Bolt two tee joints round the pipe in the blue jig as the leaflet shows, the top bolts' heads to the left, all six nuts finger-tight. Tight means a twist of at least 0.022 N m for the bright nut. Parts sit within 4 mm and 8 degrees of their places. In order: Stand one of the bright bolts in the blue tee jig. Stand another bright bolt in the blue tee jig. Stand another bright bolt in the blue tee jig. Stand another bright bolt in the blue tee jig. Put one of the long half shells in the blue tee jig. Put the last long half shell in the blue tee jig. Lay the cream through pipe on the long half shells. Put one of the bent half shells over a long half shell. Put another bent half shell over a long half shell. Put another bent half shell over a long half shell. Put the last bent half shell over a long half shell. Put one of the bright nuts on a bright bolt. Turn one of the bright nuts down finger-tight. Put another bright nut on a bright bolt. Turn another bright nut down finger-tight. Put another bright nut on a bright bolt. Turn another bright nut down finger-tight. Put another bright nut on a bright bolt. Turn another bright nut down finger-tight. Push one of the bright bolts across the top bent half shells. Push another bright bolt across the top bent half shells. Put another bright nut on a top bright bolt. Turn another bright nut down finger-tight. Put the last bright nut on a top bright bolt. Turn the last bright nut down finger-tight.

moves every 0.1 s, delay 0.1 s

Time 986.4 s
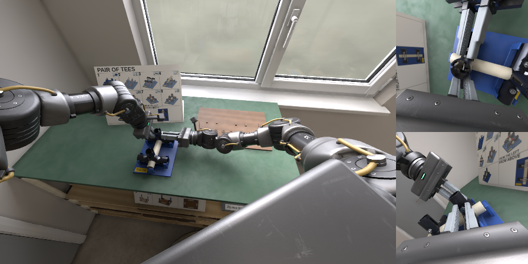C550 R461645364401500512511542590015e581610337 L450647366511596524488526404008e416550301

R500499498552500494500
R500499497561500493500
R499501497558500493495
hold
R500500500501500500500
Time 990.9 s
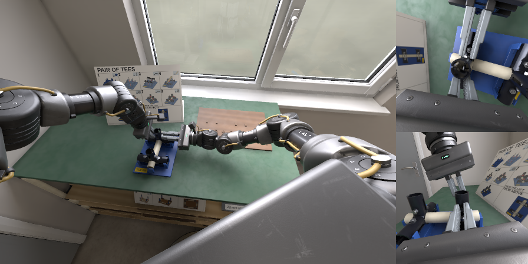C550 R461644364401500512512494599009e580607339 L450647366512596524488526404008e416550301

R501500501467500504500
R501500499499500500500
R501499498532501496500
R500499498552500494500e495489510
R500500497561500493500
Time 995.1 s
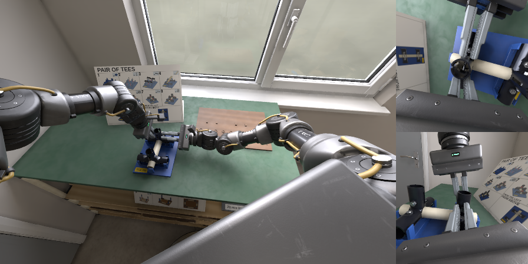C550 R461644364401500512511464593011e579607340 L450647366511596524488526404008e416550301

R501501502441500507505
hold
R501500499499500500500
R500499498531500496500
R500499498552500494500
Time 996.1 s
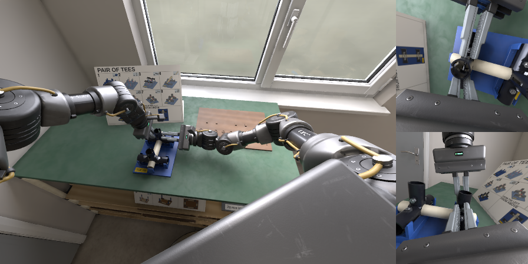C550 R461645363401500512511457590010e579606340 L450648366512596524488526404008e416550301

R500499502448500506500e504507494
R501500502437500507500
R501501502441500507504
R501500501468501504500
R500499500500501500500
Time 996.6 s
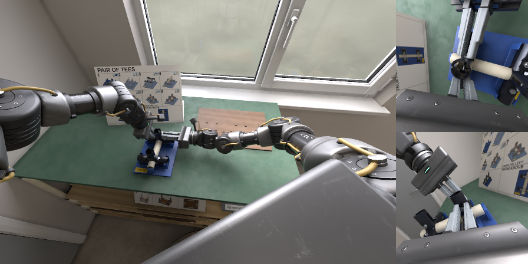C550 R461645364401500512511535593010e581609337 L450648366512596524488526404008e416550301

R501499498532500496500
R501499497552500494500
R500500497562500493500e493489511
R499500498558500494494
R499500499
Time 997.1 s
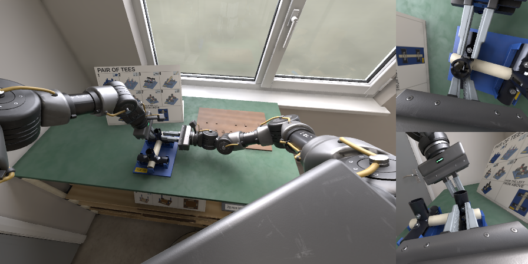C550 R461645364401500513512485598015e580607339 L450648366511596524488526404008e416550301

R499500500501500500500
R500499501468500503500
R500499502448500506500
R500499502439500507500
R500500502442500507507
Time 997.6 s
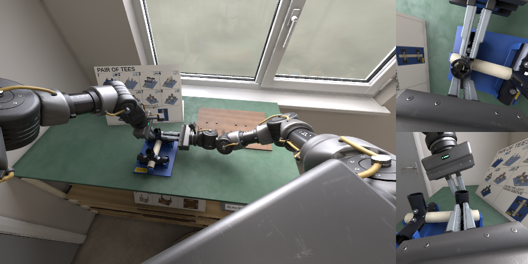C550 R461644364401500512512493599008e580607339 L450647366511596524488526404008e416550301

hold
R500500500499500500500
R500500499531500496500
R501500498552500494500
R500500497562500493500e493488510
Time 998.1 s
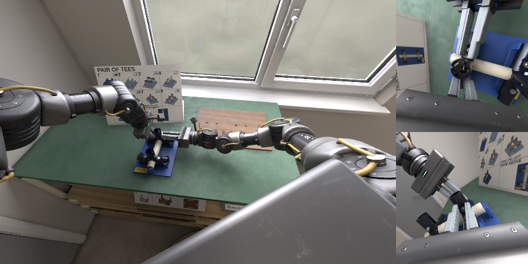C550 R461644364401500512512527596015e581609337 L450647366511596524488526404008e416550301

R499500497561500493500
R499500498540500496500
hold
hold
R500499499500500500500
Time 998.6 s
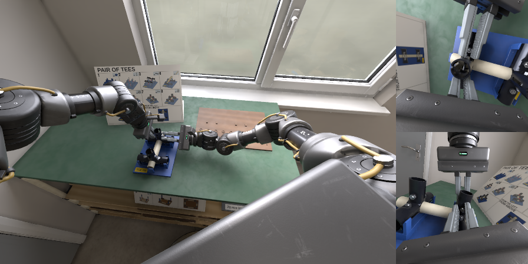C550 R461645363401500512511451587015e578606341 L450648366512596524488526404008e416550301

hold
hold
R500500500493500501495
R500500501483500502500
R500499502465500504500
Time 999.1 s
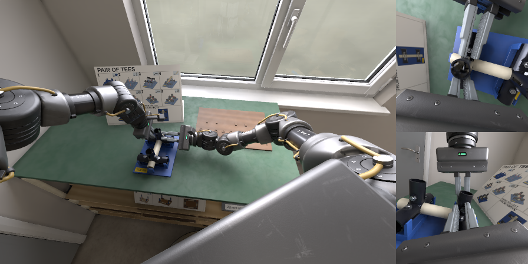C550 R461645363401499512511456589012e578606340 L450648366511596524488526404008e416550301

R500499502448500506497
R501500502438500507500
R501501502441500506504
R501500501468500503500
R501499500499500500500
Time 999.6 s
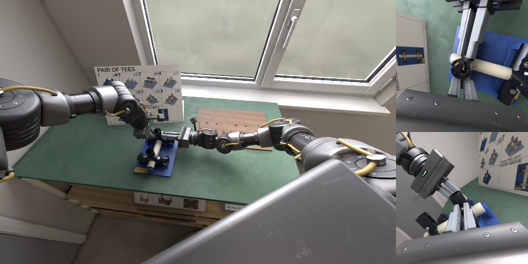C550 R461645365401500512511541590009e581610337 L450648366512596524488526404008e416550301

R501499498532500497500e497493507
R500499497552500494500
R499500497561500493500
R499500498558500494500
R499500498540500496500
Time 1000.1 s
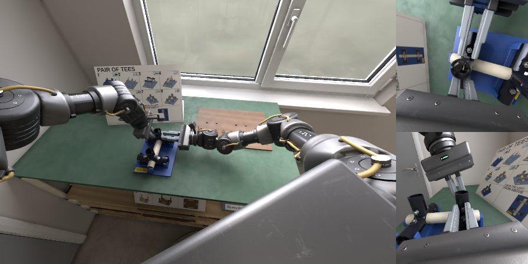C550 R461644364401500512512475596014e580606340 L450647366511596524488526404008e416550301

R499500499520500498493
R500500499505500499500
R500500500499500500500
R500499500494500501500
R500500500492500501500
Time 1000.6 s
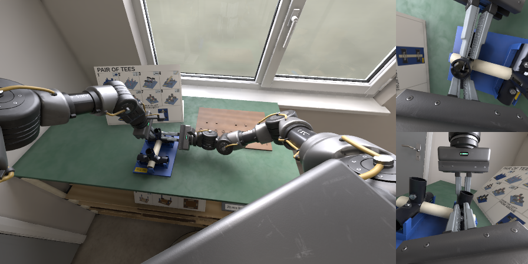C550 R461644363401500512511451587009e578605341 L450647366511596524488526404008e416550301

R500500500494500501500
R500500500497500500497
hold
hold
R500500501480500502500
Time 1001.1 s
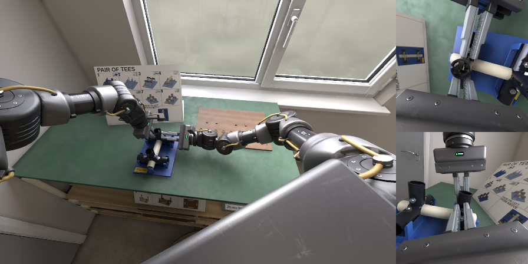C550 R461644364401500512511458590009e578606340 L450647366511596524488526404008e416550301

R500499501463500504500
R500499501469500504500
R500500500487500502500
hold
hold
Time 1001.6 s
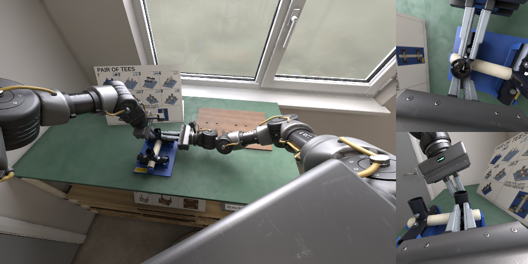C550 R461644364401500512512493599009e580607339 L450647366511596524488526404008e416550301

R500500500483500502500
R500500501467500504500
R500500502458500505500e502505495
R500500501461500504500
R500500501474500503500
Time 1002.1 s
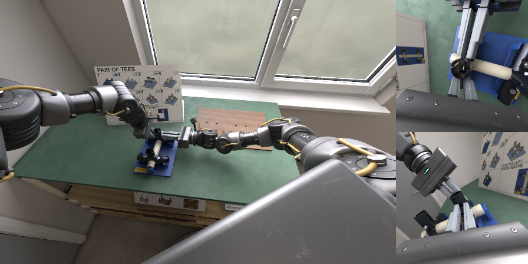C550 R461644365401499512512528595009e580609337 L450647366511596524488526404008e416550301

R500500500489500501500
hold
hold
R500500499508500499506
R501499498518500498500
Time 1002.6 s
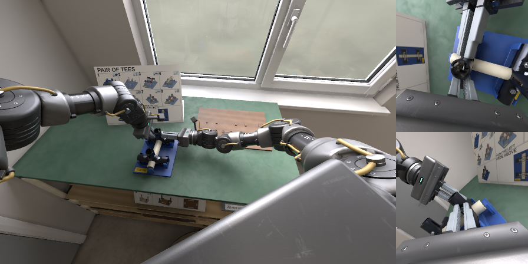C550 R461645365401500512511549586009e581610337 L450647366511596524488526404008e416550301

R501499498536500496500
R501499498552500494500
R499500497560500493500
R498500497558500493500
R499500498540500496500
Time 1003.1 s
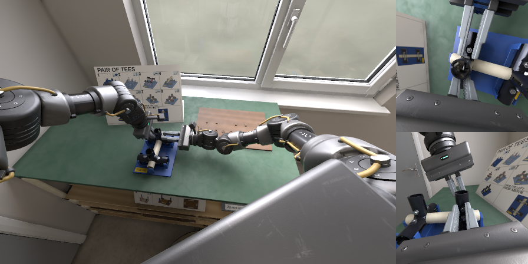C550 R461644364401500512512485598015e580607339 L450648366511596524488526404008e416550301

R500500499519500498492
hold
R500500500499500500500
R500500500495500501500
R500500500492500501500
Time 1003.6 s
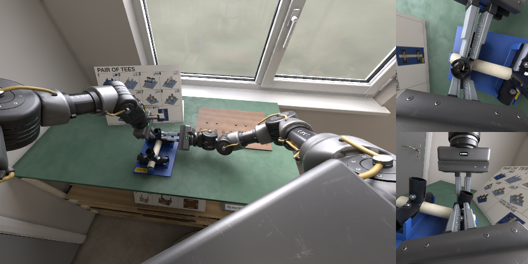C550 R461645363401500512511452587009e578606340 L450647366511596524488526404008e416550301

hold
R500499500497500500500
hold
hold
hold
R500500500480500503500e500501499
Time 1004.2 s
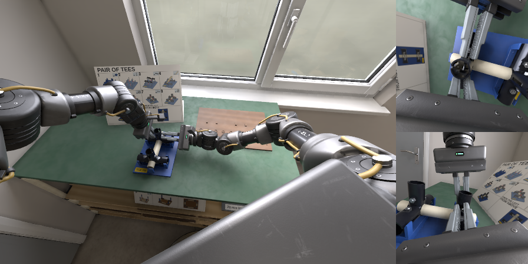C550 R461645363401500512511457590009e579606340 L450647366511596524488526404008e416550301

R500499501463500505500
R500499501468500504500
hold
R500500500497500500500
hold
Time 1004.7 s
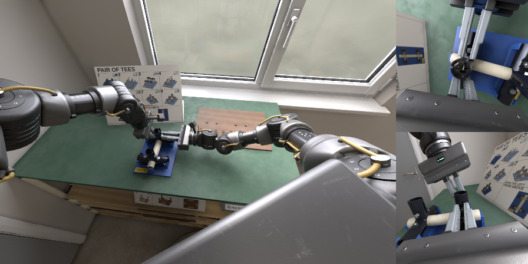C550 R461644364401500512512493599010e579607339 L450648366511596524488526404008e416550301

hold
R500500500500500500510 L500500500500500500512
R500500500500500500506
hold
hold
R500500499
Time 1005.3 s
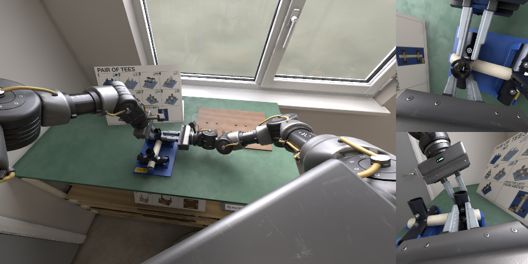C550 R461644364401500512512493599016e579607339 L450648366511596524488526404020e416550301

hold
L494495500
L484488501
R507496499 L474477499
R520490496 L468467493
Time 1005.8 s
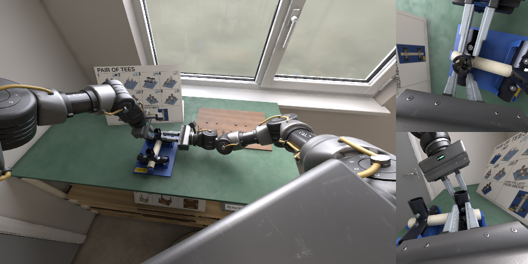C550 R461645364401500512512493599016e579607339 L449646366511596524488526404020e414549300

R533480491 L466460489500500500540
R538469484 L469460487
R536464482500500500540 L474464487
R529466482500499500540 L479470488
R521472485500499500540 L483476491
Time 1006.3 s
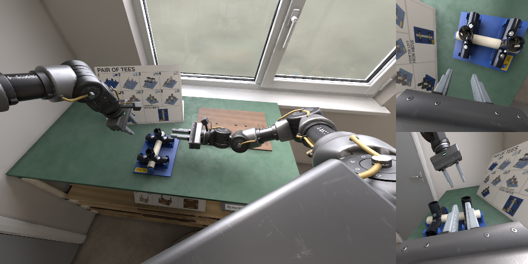C550 R475634359401500513513493599016e596598339 L432628361511596525488526404050e400534293

R514480489500499501540 L487483494
R509488494500500501528 L492490497
R504494498 L497496498
L499499500
hold
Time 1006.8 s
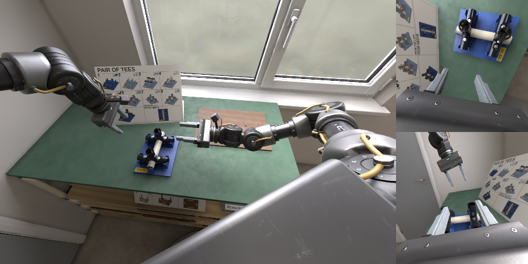C550 R482625354401500513513493599060e605592337 L427620359511596524488526404060e395528289

hold
R500500499
hold
hold
hold
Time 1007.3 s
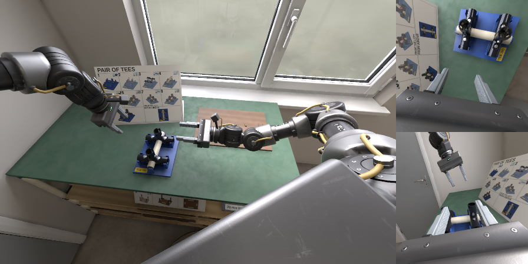C550 R482624354401500513513493599060e605592337 L427620359511596524488526404060e395528289

hold
hold
hold
hold
hold
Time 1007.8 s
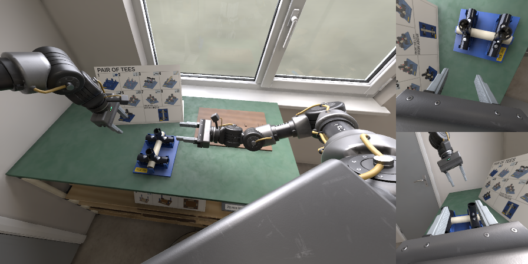C550 R482624354401500513513493599060e605592337 L427620359511596524488526404060e395528289

hold
hold
hold
hold
hold
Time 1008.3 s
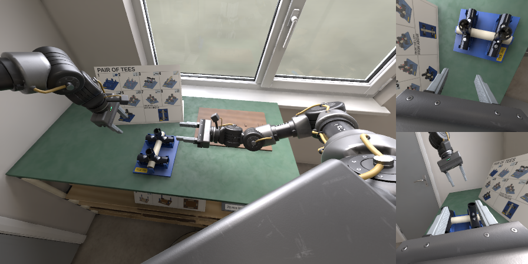C550 R482624354401500513513493599060e605592337 L427620359511596524488526404060e395528289

done
